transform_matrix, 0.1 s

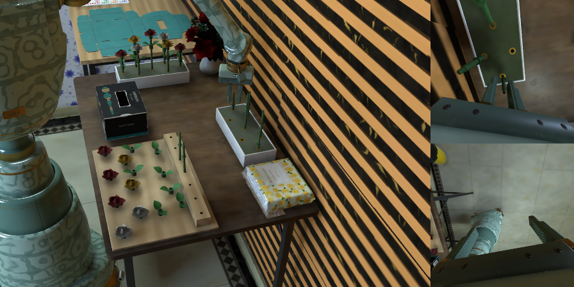R 368 -298 283, 0 0 -100, 0 -100 0, 110. L 197 694 93, 0 0 -100, -62 -78 0, 22. Base. Camera 1339 -184 1040, -64 45 -62, 55 83 4
right matrix: 1.000 0.001 0.000 0.368 0.001 -1.000 -0.001 -0.298 0.000 0.001 -1.000 0.283; gripper: 0.110
left matrix: 0.785 -0.620 0.002 0.197 -0.620 -0.785 -0.002 0.694 0.003 0.000 -1.000 0.093; gripper: 0.022
base: 0.000 0.000 0.000

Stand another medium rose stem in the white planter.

left matrix: 0.784 -0.620 0.002 0.197 -0.620 -0.784 -0.002 0.694 0.003 0.000 -1.000 0.093
